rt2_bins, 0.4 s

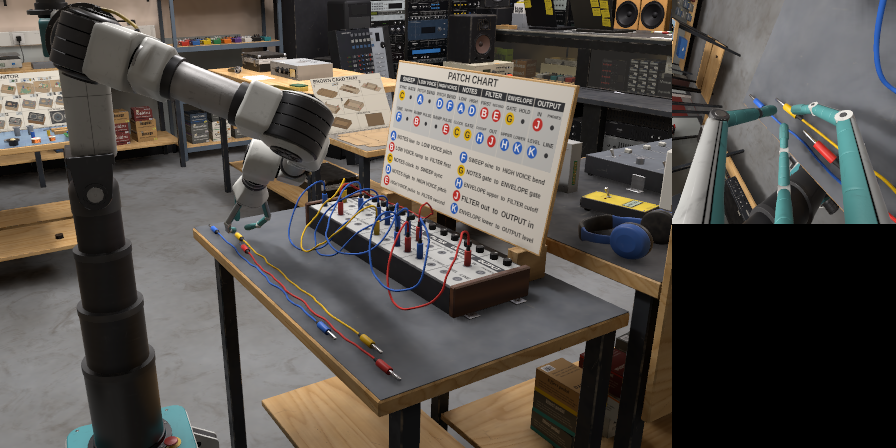R 335 119 47, -5 68 -73, 5 -73 -68, 25, tips 0 -19 199, 17 9 199, -17 10 200. Base. Camera -19 -1448 607, 34 88 -34, 93 -37 -2

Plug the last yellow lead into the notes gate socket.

0 128 136 103 128 129 135 218 128 128 128 128 128 128 128 128 128 128 128 128
